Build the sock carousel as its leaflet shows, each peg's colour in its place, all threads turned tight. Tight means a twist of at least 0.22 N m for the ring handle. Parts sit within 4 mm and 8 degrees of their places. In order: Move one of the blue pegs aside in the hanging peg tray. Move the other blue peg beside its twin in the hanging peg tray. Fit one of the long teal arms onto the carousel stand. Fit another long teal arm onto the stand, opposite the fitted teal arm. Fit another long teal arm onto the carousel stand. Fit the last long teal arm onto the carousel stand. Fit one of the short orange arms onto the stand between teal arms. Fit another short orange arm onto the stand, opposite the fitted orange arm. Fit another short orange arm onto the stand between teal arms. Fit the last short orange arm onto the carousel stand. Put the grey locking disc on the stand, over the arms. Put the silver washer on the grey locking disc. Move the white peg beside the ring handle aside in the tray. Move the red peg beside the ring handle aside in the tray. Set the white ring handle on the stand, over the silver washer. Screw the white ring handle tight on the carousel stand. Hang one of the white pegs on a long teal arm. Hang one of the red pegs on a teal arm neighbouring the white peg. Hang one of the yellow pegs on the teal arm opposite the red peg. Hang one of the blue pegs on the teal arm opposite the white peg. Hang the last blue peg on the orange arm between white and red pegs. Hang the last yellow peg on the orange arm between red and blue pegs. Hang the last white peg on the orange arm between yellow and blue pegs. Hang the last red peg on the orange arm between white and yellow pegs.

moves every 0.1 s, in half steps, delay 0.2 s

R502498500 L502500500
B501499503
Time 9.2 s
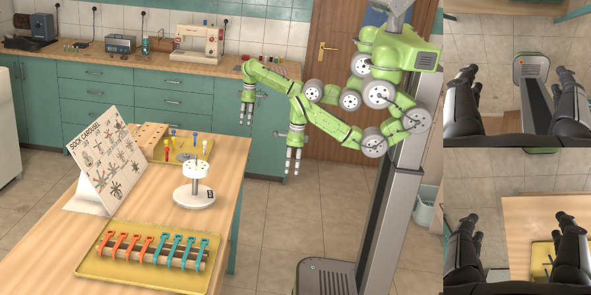C525 R545706775500600500484500401126t518426647i518574647m482574647r482426647e617658753 L584706656500600500516500599126t518574647i518426647m482426647r482574647e655669639

B505498512
B511497525
B517495537
B522493549
B526492558
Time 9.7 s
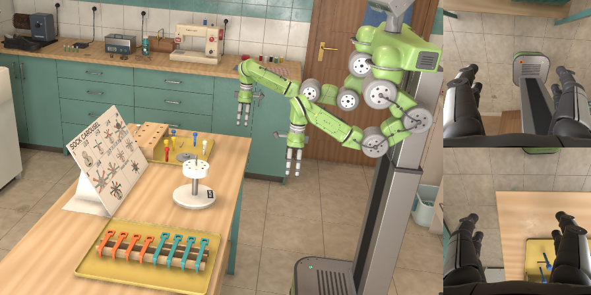C525 R536705768500600500491500400126t518426647i518574647m482574647r482426647e609658751 L583705652500600500509500600126t518574647i518426647m482426647r482574647e654669640

B529492566
L502498498 B532491572
B533491576
B534491579
B535491579
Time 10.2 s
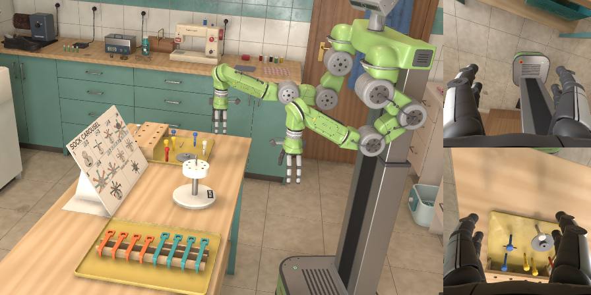C525 R504706738500600500515500401126t518426647i518574647m482574647r482426647e580658739 L579706636500600500485500599126t518574647i518426647m482426647r482574647e651669642

B533490576
B531491572
R504498500 B528492565
B525493557
B521493547
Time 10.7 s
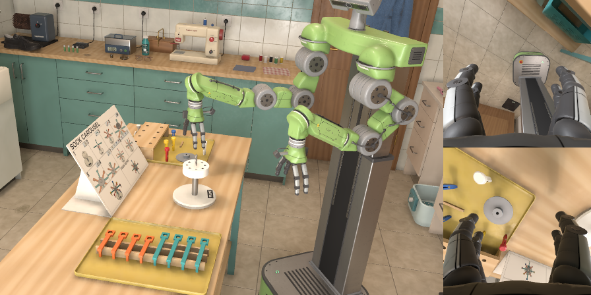C525 R480706696500600500542500409126t518426647i518574647m482574647r482426647e553658717 L579706618500600500459500591126t518574647i518426647m482426647r482574647e648669643

B516495536
B510497524
B505498511
hold
hold
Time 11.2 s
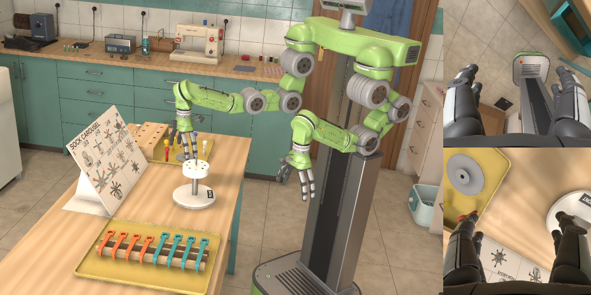C525 R473706676500600500552500415126t518426647i518574647m482574647r482426647e543658706 L581706610500600500448500586126t518574647i518426647m482426647r482574647e646669644

hold
hold
hold
R500500518t500504500i500496500m500496500r500504500 L496500498
R504500542498502504500t500510500i500490500m500490500r500510500 L492500496
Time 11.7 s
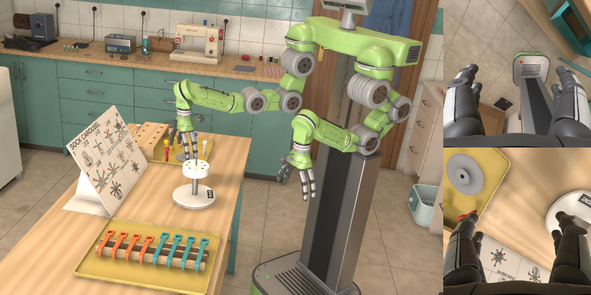C525 R474706676500600500552500415126t518426647i518574647m482574647r482426647e543658706 L581706610500600500448500586126t518574647i518426647m482426647r482574647e646669643

R508504574498504506500t500512500i500488500m500488500r500511500 L486498494
R508504598498506508500t500510500i500489500m500489500r500511500 L482498490
R510506614496508508500t500507500i500489500m500489500r500511500 L476498486
R514510620496508510500t500505500i500489500m500489500r500511500 L472498486
R516512622496508510500t500505500i500489500m500489500r500511500 L472498486
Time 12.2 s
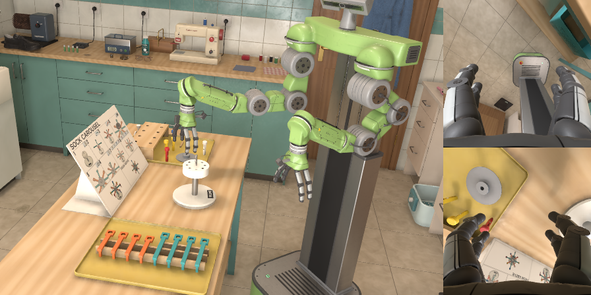C525 R475707696494600498548501412102t518441647i518558647m482558647r482441647e551664716 L576706608501600500448500586126t518574647i518426647m482426647r482574647e641669641

R516510622496510510500t500506500i500489500m500489500r500511500 L474498486
R514510622496510510500t500507500i500489500m500489500r500511500 L482498488
R514512622496510510500t500508500i500489500m500489500r500511500 L490500494
R512512618496510512500t500509500i500489500m500489500r500511500 L496500498
R510510608496508512500t500509500i500488500m500488500r500512500
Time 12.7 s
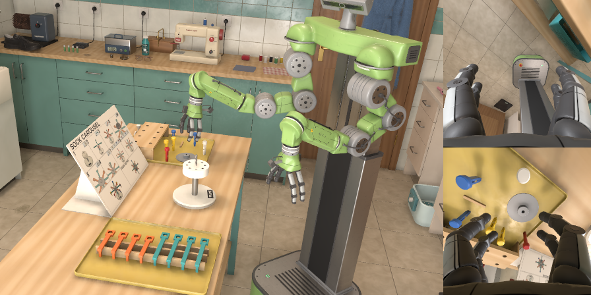C525 R478710729485599493541500409075t518450647i518542647m482542647r482458647e561671727 L570706605500600500448500586126t518574647i518426647m482426647r482574647e635668638

R508506582496506508500t500509500i500488500m500488500r500512500 L502498500
R506504554498506504500t500509500i500494500m500494500r500507500
R504502526t500512500i500494500m500494500r500506500
Rt500512499r500504499e500508502
R502498498502500502500t500504499i500492498m500492498r500508498
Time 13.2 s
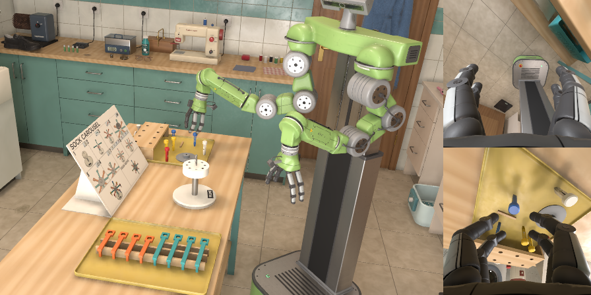C525 R479712748478597491536499407047t518465647i518529647m482529647r482472647e564674732 L570706605500600500448500586126t518574647i518426647m482426647r482574647e634668638

R502496498t500513496i500478493m500478493r500522493
Rt500503500i500499500m500499500r500500501
Rt500511498i500490497m500490497r500510497
Rt500497502i500511503m500511503r500489503
L504500500
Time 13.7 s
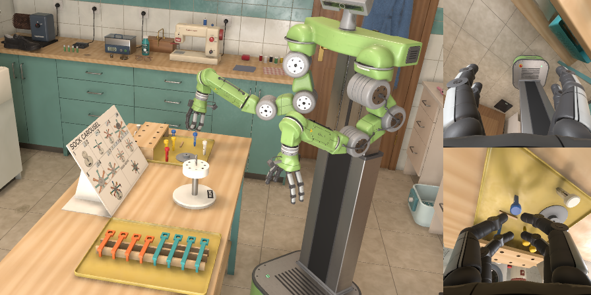C525 R479712748477597492536500407023t518478645i518517645m482517645r482483645e564675732 L570705605500600500448500586126t518574647i518426647m482426647r482574647e634669638

R504498500
L504498500
L504498500
hold
hold
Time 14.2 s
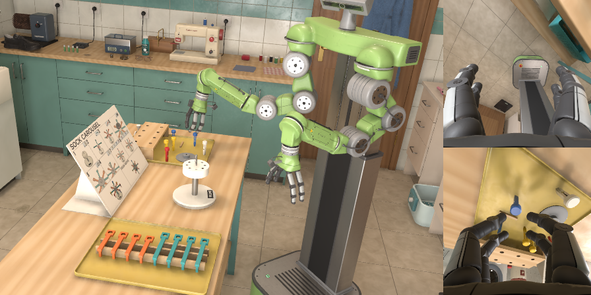C525 R480712748477597492536500407033t518475647i518524646m482524646r482475646e564675732 L570705605500600500448500586126t518574647i518426647m482426647r482574647e635669638

R502512500
R502524500
R502528500
R502522500
R504514500
hold
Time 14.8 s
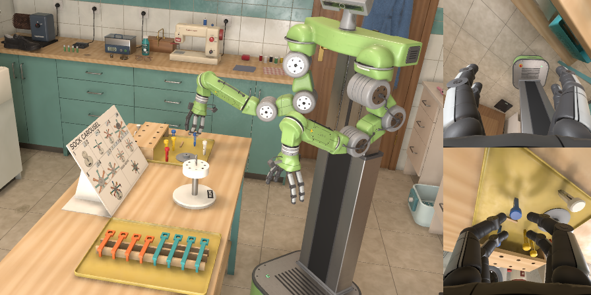C525 R480717748477597492536500407034t518475647i518525646m482525646r482475646e565677732 L570706605500600500448500586126t518574647i518426647m482426647r482574647e635669638

hold
R502498500
Rt500503500i500498500m500498500r500503500
Rt500508500i500492500m500492500r500508500
Rt500501500i500498500m500498500r500502500
Rt500506499i500491498m500491498r500509498
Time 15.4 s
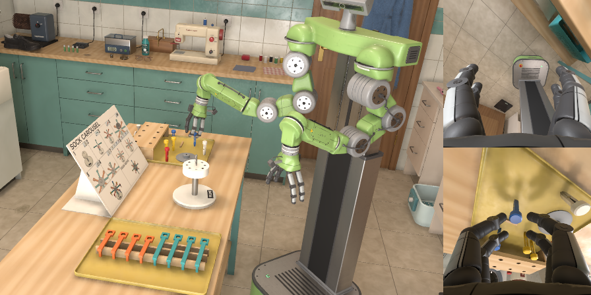C525 R480718748477597492536500407028t518478647i518522647m482522647r482478647e565677732 L570705605500600500448500586126t518574647i518426647m482426647r482574647e635669638

Rt500504500i500497500m500497500r500503500
Ri500496500m500496500r500504500
Rt500499500i500502501m500497501r500503501
Rt500503499i500494498m500496499r500505499
Rt500508497i500487495m500490496r500510496
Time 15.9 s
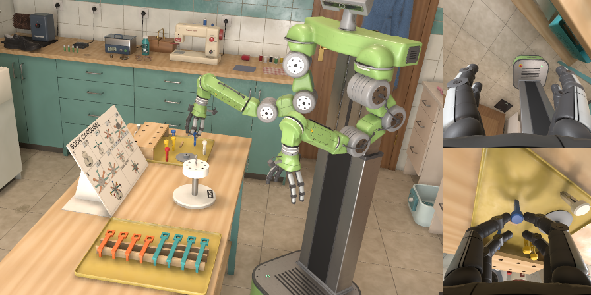C525 R480718748477597492536500407020t518482647i518518647m482516646r482484646e565677732 L570705605500600500448500586126t518574647i518426647m482426647r482574647e635669638

Rt500512495i500483493m500486493r500514493
R502494500t500512495
R502468500t500514495i500483494m500491497r500509497
R502446500i500482493
R502458500m500492497r500508497
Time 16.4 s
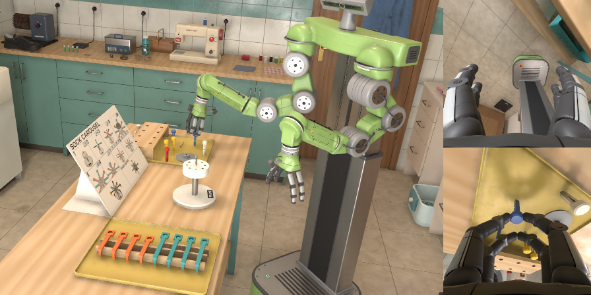C525 R480716748477597492536500407016t518484646i518516646m482506642r482494642e565676732 L570705605500600500448500586126t518574647i518426647m482426647r482574647e635669638

R504484500i500481492
Ri500480492m500491496r500509496
hold
R500498500
R488492498500504500500 L498498498
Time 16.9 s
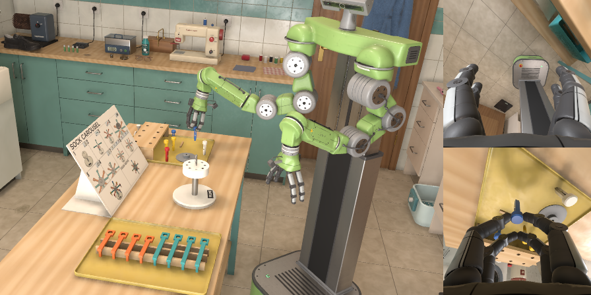C525 R480711748477597492536500407016t518484646i518516646m482506643r482494643e564674732 L570706605500600500448500586126t518574647i518426647m482426647r482574647e635669638

R472482494500510500500 L494498494
R446470488500518500500 L486500490
R424462484500524500500 L478500488
R410458478500528502500 L472500486
R402458470500530502500 L472500484
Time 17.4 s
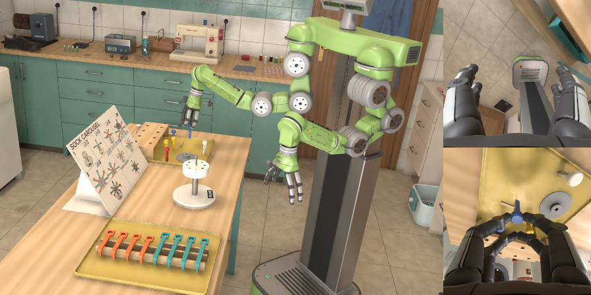C525 R469705746477597494524500403016t518484646i518516646m482506643r482494643e554669733 L567705603500600500448500586126t518574647i518426647m482426647r482574647e631668636

R400464462500532502500 L474498484
R402474458500532504500 L478498486
R410488456500532506500 L484498490
R422496456500528506500 L492498494
R444500466500520506500 L498498496
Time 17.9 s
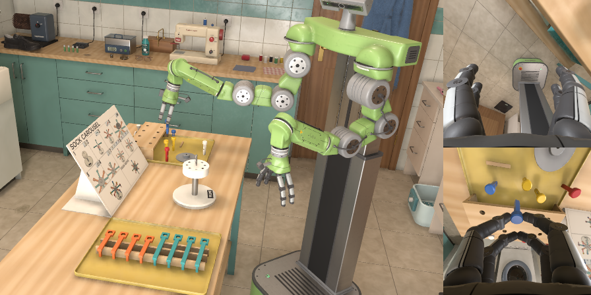C525 R442699736476597501496500400016t518484646i518516646m482506643r482494643e532657730 L560706599501600500448500586126t518574647i518426647m482426647r482574647e625668633

R466500478500512504500
R486500490500506504500
hold
hold
hold
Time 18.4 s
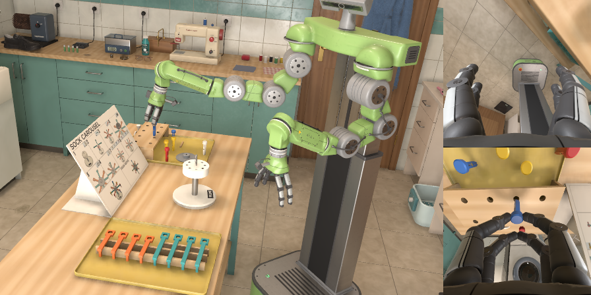C525 R433699732474597503486500401016t518484646i518516646m482506643r482494643e525653727 L559705599500600500448500586126t518574647i518426647m482426647r482574647e624668632

R504502500e498498500 L502500500e494510498
R504508500
R504514500502500500500
R504522500
R504534500
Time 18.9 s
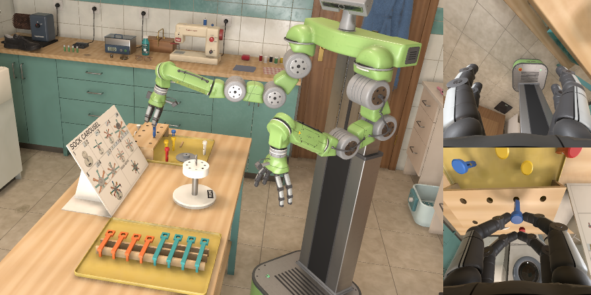C525 R433701732474596504486500401016t518484646i518516646m482506643r482494643e526654727 L559705599500600500448500586126t518574647i518426647m482426647r482574647e624669632

R504540500
R504544500
R502544498
R502534498t500514494i500482493
R504520500
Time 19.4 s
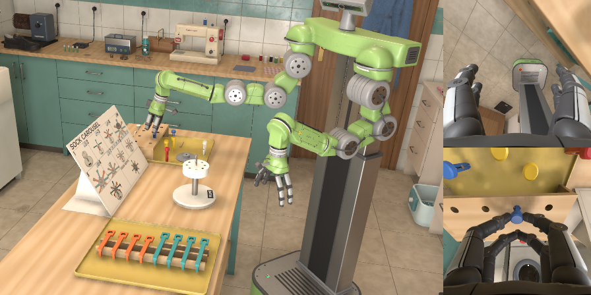C525 R433712732474597504486500401016t518484646i518516646m482506643r482494643e527659727 L559705599500600500448500586126t518574647i518426647m482426647r482574647e624669632

R504508500500500502500
hold
hold
hold
Rt500510496i500486495m500493497r500506497
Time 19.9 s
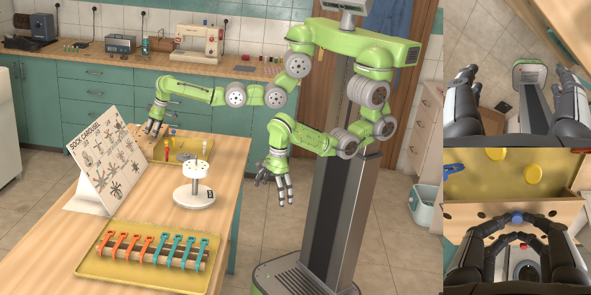C525 R433715732474596504486500401016t518484646i518516646m482506643r482494643e527660727 L559705599500600500448500586126t518574647i518426647m482426647r482574647e624669632

Rt500504499i500495499m500498499r500502499
Rt500499500i500501500m500501500r500499500
Rt500499500i500501500r500499500
Rt500498500i500502500m500502500r500498500
Rt500498500i500502500m500502500r500498500
Rt500494500i500506500m500508501r500492501
Rt500490500i500510500m500513502r500486502
Rt500490500i500511500m500513502r500486502
Rt500492500i500510501m500510502r500490502
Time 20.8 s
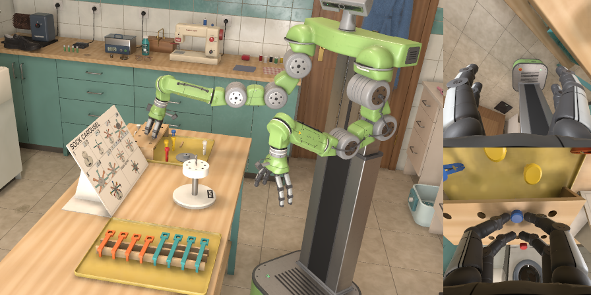C525 R433715732474596504486500401028t518478646i518522646m482514644r482486644e527660727 L559705599500600500448500586126t518574647i518426647m482426647r482574647e624669632

Rt500495500i500507501
R504490500t500499500i500503501m500504501r500497501
R504478500502498500500t500506499i500492499m500492498r500508498
R508468506502486498500t500519494i500473491m500475490r500525490
R514466512502470496500t500530488i500458480m500461479r500539479
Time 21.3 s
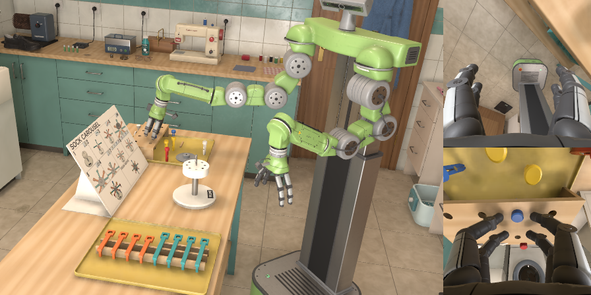C525 R434713732474596504486501401041t518472646i518528646m482523646r482477646e527659727 L559705599500600500448500586126t518574647i518426647m482426647r482574647e624669632

R522476522502452492500t500498502i500505502m500510503r500490503
R530488528502438490500t500487506
R534496530502430492500m500519507
R536502532502426492500
R538504532500424494500
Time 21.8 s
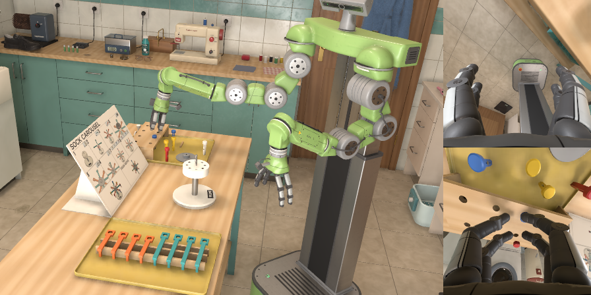C525 R439709737480598496532502405029t518477646i518522646m482522646r482478646e528658732 L559705599500600500448500586126t518574647i518426647m482426647r482574647e624669632

R538504530498424496500
R542504528496424498500
R542504530496426500500
R542504530494428502500
R540504526492434502500
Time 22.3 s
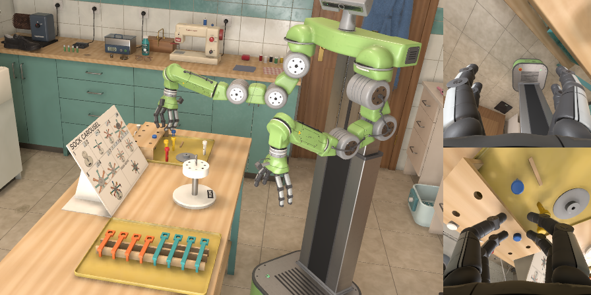C525 R450711745490598483585500447034t518475647i518525646m482525647r482475647e531660739 L559705599500600500448500586126t518574647i518426647m482426647r482574647e624669632

R532504518494450502500
R522502510496468502500
R512500504498484500500
hold
hold
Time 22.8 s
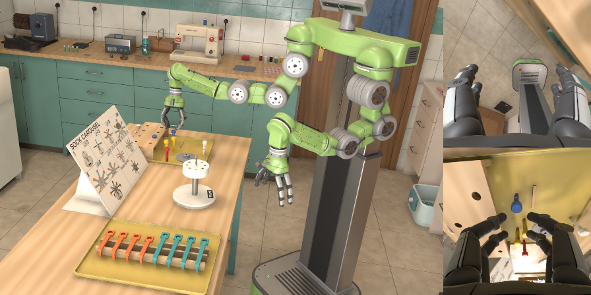C525 R456712749496597476599500485034t518475647i518525646m482525647r482475647e532661742 L559705599500600500448500586126t518574647i518426647m482426647r482574647e624669632

hold
R504510502
R504524506
R504530504
R502524502
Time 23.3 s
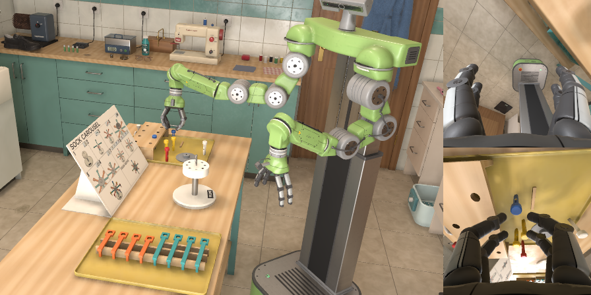C525 R457715750497597476599500485034t518475647i518525646m482525647r482475647e532662743 L559705599500600500448500586126t518574647i518426647m482426647r482574647e624669632

R502514500
hold
hold
R504496498
Rt500503500i500498500m500497500r500503500
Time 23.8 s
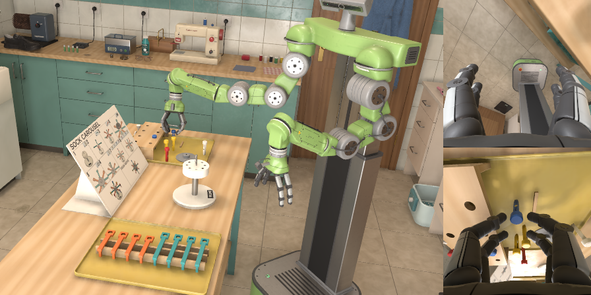C525 R456718750497597476599500484034t518475647i518525646m482525647r482475647e532664743 L559705599500600500448500586126t518574647i518426647m482426647r482574647e624669632

Rt500509500i500492500m500491500r500509500
Rt500503500i500498500m500498500r500502500
Rt500505498i500492498m500492498r500508498
Rt500502500i500499500m500497500r500502500
Rt500504500i500496500m500495500r500505500
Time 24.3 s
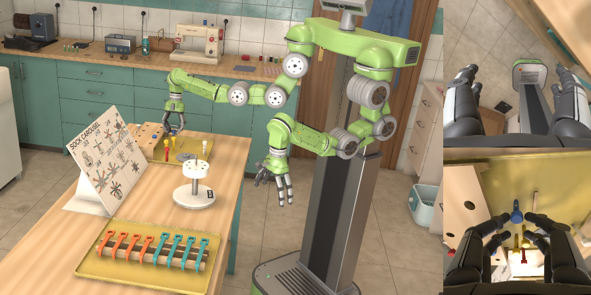C525 R457718750496597476599500484023t518481646i518520646m482519646r482480646e532664743 L559705599500600500448500586126t518574647i518426647m482426647r482574647e624669632

Rt500498501i500502501m500497501r500503501
Rt500502499i500495499m500496499r500505499
Rt500507496i500488495m500489495r500511495
Rt500515494i500479492m500481491r500519491
R502494500m500484493
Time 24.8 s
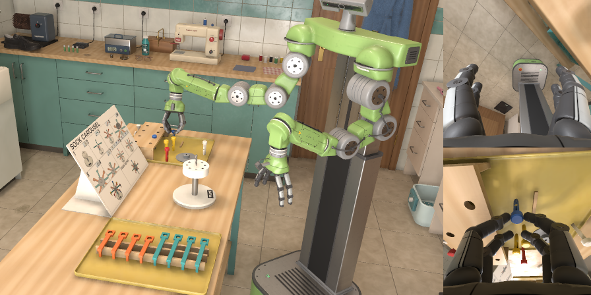C525 R457718750497597476599500484018t518483646i518517646m482512645r482488645e532664743 L559705599500600500448500586126t518574647i518426647m482426647r482574647e624669632

R502468500i500482493m500490496r500509496
R504446500
R504458498
R504482498r500509496
hold
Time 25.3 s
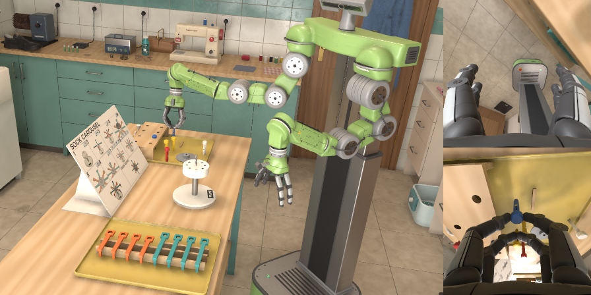C525 R457711750496597476599500484016t518484646i518516646m482505643r482494643e532660743 L559705599500600500448500586126t518574647i518426647m482426647r482574647e624669632

hold
R498494498502510500500
R492486498502520498500
R486474496504536498500
R480466496506550498500
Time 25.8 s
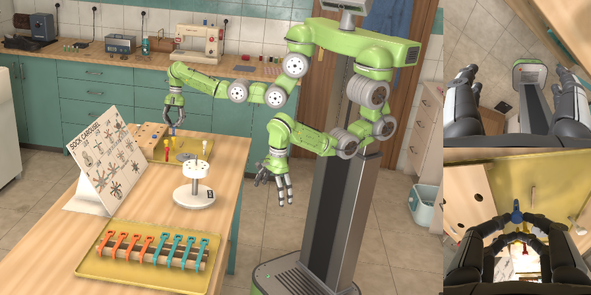C525 R455710750495597477597499478016t518484646i518516646m482505643r482494643e532659742 L559705599500600500448500586126t518574647i518426647m482426647r482574647e624669632

R474460494506560498500
R472460494504566500500
R472466494504568500500
R472476494502568502500
R472486494502566504500
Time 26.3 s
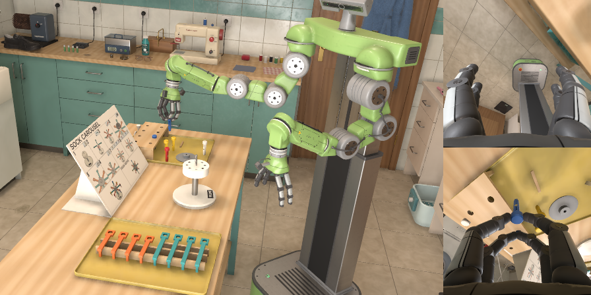C525 R448701749487598486572500430016t518484646i518516646m482505643r482494643e530654740 L559705599500600500448500586126t518574647i518426647m482426647r482574647e624669632

R472492494500568504500
R474494494498568506500
R474496494498566508500
R478500494498562510500
R480500494496554510500
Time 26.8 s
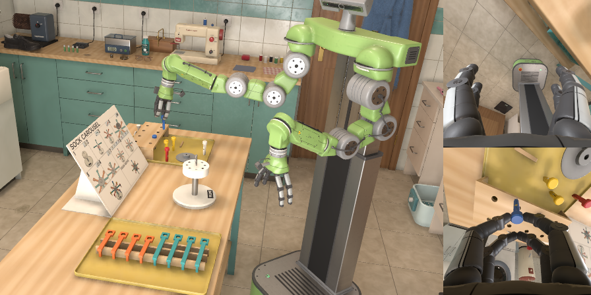C525 R440699748478597497518501402016t518484646i518516646m482505643r482494643e528652736 L559705599500600500448500586126t518574647i518426647m482426647r482574647e624669632

R486500494496540508500
R492500498498524504500
R498500498500510502500
R502498498500502502500
hold
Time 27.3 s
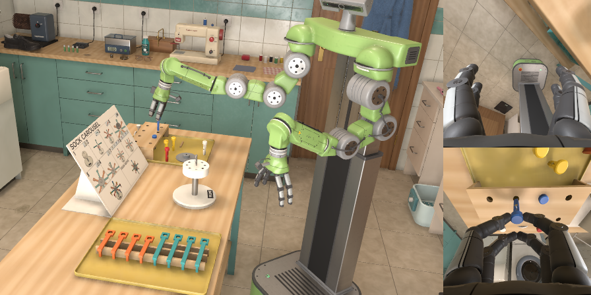C525 R435700747473596502486499401016t518484646i518516646m482505643r482494643e528652735 L559705599500600500448500586126t518574647i518426647m482426647r482574647e624669632

hold
R504496500500500500500
hold
R504500500
R504506500
R504514502
